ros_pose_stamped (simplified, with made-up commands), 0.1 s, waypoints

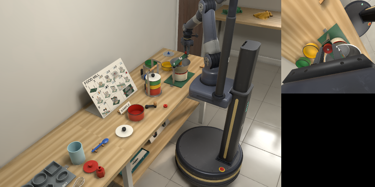R 385 -229 205, 0 0 -100, -93 38 0, 28. Base. Camera -469 1530 1182, 50 -64 -59, -81 -58 -5
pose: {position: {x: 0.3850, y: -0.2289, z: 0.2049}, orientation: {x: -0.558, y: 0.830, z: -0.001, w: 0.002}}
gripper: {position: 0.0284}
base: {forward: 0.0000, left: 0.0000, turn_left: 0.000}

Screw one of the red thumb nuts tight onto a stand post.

pose: {position: {x: 0.3839, y: -0.2299, z: 0.2076}, orientation: {x: -0.333, y: 0.943, z: -0.001, w: 0.001}}
gripper: {position: 0.0225}
base: {forward: -0.0004, left: -0.0003, turn_left: 0.000}
